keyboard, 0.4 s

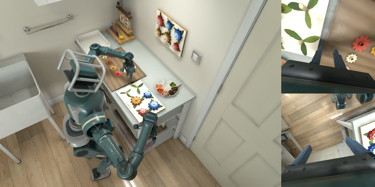R 75 1153 581, -1 100 1, -40 -1 92, 110. L -73 1247 1180, -1 100 0, -61 0 79, 34. Base. Camera 1335, 2 78 62, 100 -2 0

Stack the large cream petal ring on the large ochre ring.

L> a25 f7 w88 e1
